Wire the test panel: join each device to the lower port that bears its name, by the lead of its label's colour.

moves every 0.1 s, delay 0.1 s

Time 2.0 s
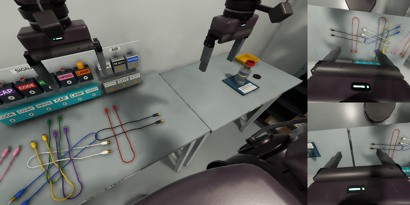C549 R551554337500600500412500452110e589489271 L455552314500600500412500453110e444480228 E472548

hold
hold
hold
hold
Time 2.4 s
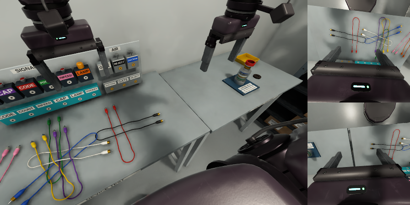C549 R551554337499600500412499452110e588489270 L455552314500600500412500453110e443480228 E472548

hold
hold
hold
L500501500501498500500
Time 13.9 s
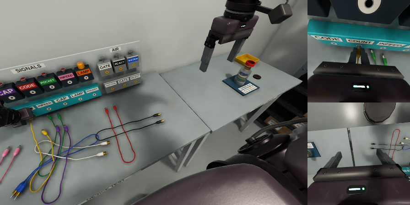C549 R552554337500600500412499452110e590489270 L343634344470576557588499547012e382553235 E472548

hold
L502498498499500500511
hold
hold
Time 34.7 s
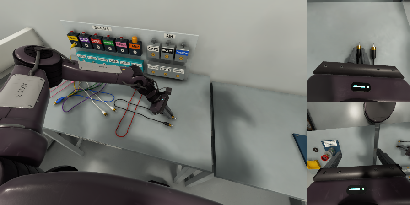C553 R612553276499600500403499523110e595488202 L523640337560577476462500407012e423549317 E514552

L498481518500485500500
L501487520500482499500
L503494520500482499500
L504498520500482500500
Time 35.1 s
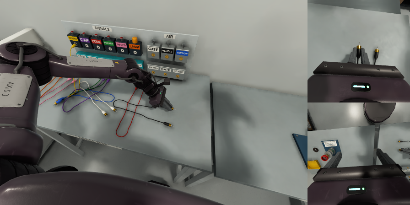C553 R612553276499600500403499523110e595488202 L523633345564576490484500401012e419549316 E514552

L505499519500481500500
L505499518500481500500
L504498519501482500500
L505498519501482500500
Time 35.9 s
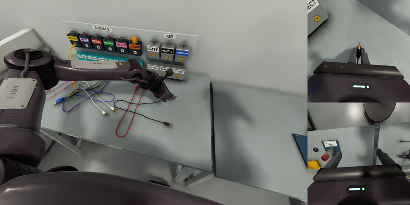C553 R612553276499600500403499524110e595488202 L528633363559577525539500408012e422554317 E514552

L504498519501481500500
L505498519501481500500
L504498519500482500500
L505498519500482500500
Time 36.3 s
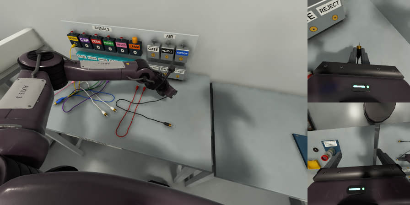C553 R612553276499600500403499524110e595488202 L530633371551576540561500421012e427555318 E514552

L504499519500482500500e525501505
L504498519500482500500
L504498519501482500500
L505499518500481500500
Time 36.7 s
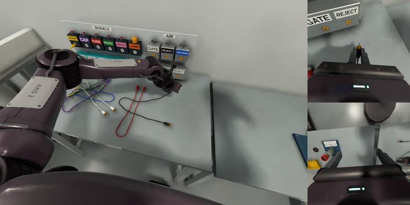C553 R612553276499600500403499524110e595488202 L532632381536576553583500444012e440556321 E514552

L504499519500482500500
L504498519501483500500
L504499519500485500500
L504499518500490500500
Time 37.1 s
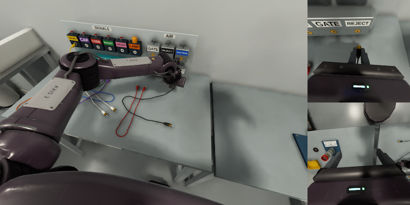C553 R612553276499600500403499524110e595488202 L535632390521576561595500468012e454559321 E514552

L502500516501494500500
L501500509
L499499502
hold
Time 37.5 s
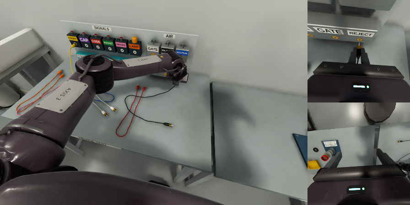C553 R611553276499600500403499524110e594488201 L536632396516576563597500476012e459559320 E514552

hold
L500499501499499500500
L500500504
L501500504
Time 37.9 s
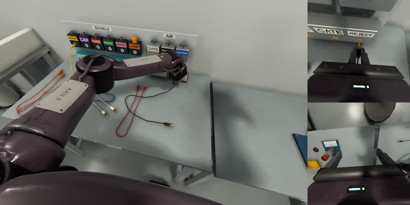C553 R611552276499600500403499524110e595488202 L536632396515576563597500476012e460559320 E514552

L500499504
L500499504
L499499504
hold
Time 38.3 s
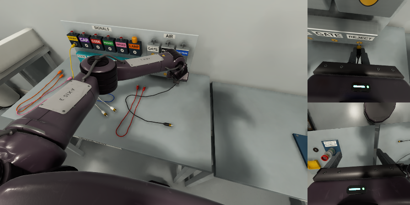C553 R611553276499600500403499524110e595488202 L537633399515577562597500476012e462560319 E514552

hold
hold
L500499504
L500499506
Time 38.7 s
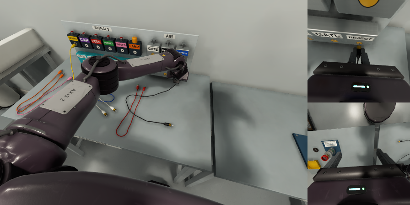C553 R611553276499600500403499523110e595488202 L537633399515577562597500476012e463560319 E514552

L501498509
L502499513
L502499517
L503499521
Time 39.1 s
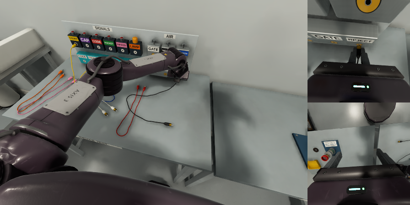C552 R612552277499600501403499524110e595488204 L538633402514578560597501476012e468560320 E514552

L503499521
L502499517
L500499507
L497499499
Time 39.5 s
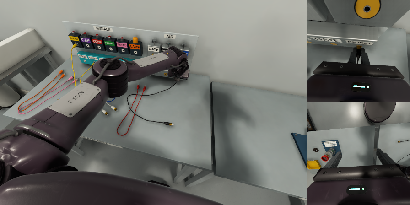C552 R612553277499600501403499524110e595488204 L538633403514578560597501476012e469560319 E514552

L497499497
L498499497
hold
hold
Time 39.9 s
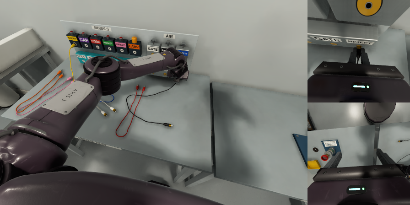C553 R611553276499600500403499524110e595488202 L537632401515577562597500476012e464560318 E514552

L498499498501499500511
hold
hold
hold
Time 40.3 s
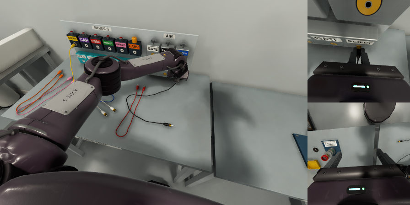C553 R611553276499600500403499524110e594488201 L537632401515577562597500477012e464560318 E514552

hold
hold
L498497498
L497490492
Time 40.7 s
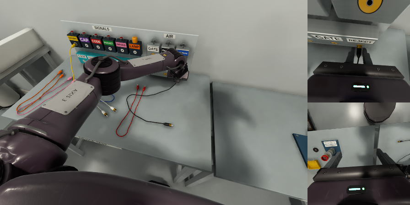C553 R611552276499600500403499524110e595488202 L537632401515577563597500477023e464560319 E514552

L495482484500501499500
L491480474500506499500
L487483468500512500500
L486491468500515500500
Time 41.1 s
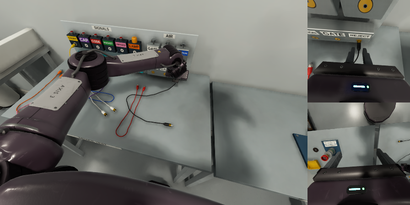C553 R611553276499600500403499523110e594488201 L534625390521576561595500468023e450555321 E514552

L488498471500517500500
L488502472499518500500
L488503472499519500500
L488502472500519500500e468494494
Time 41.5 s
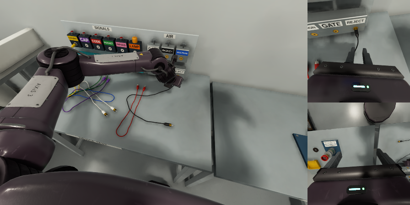C553 R612553276499600500403499524110e595488202 L529625378536577553583500444023e433554320 E514552

L488501472500518500500e469495494
L488501472500518500500e473497492
L487503472500518500500e473499491
L488501473500518499500
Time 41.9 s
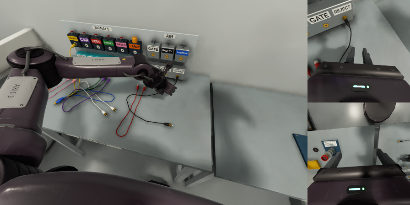C553 R612553276499600500403499524110e595488202 L524626366549576541564500423023e420552316 E514552

L488502472500518500500
L488502472500518500500
L488501473500518500500
L488502473500518500500
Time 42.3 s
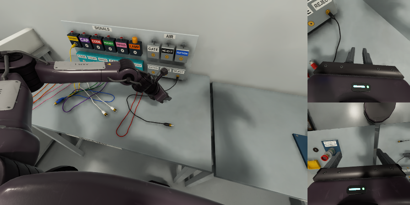C553 R612553276499600500403499523110e595488202 L519627354559576526540500409023e410552311 E514552

L488502472499518500500
L488501472499518500500
L488501473500518500500
L488502473500518500500
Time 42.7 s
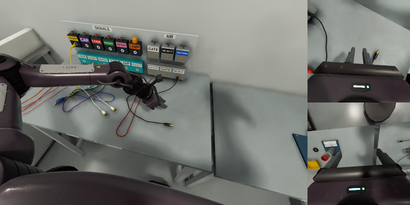C553 R612553276499600500403499524110e595488202 L514628342564576509514500401023e404551307 E514552

L488502472500518500500
L489502473500517500500
L490502475500516500500
L492501480500513500500
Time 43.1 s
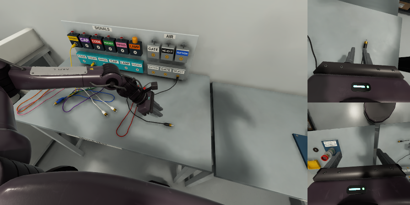C553 R612553276499600500403499524110e595488202 L509629330564576492487500401023e400551305 E514552

L494500486500509500500e500495500
L496500493
L499500497499501500500
hold
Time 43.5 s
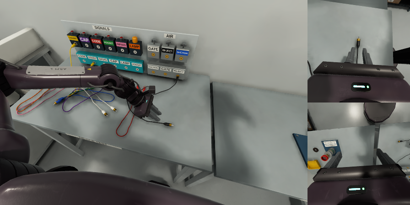C553 R612552276499600500403499524110e595488202 L508629327563576486479500402023e400549304 E514552

hold
L506506499
L512514498501501500500
L517520497
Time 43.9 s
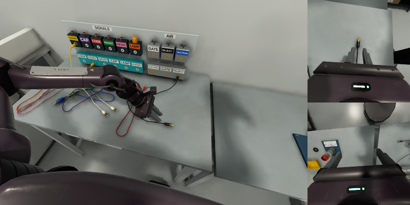C553 R612552276499600500403499524110e595488202 L511632326563576486478500402023e403551307 E514552

L518522497
L516518497
L512513497500501500500
L509511497
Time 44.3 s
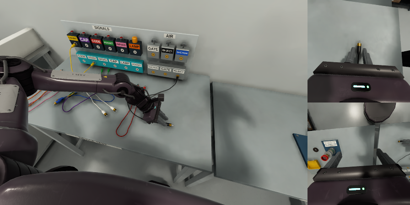C553 R612552276499600500403499524110e595488202 L518640325563576485477500403023e410555311 E514552

L506509497
L503505498
L501501499
hold
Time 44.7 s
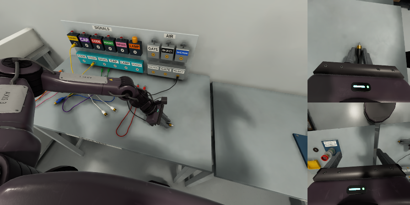C553 R612552276499600500403499524110e595488202 L520643325563576485477500403023e412556312 E514552

L500499499500500500477
hold
hold
hold
hold
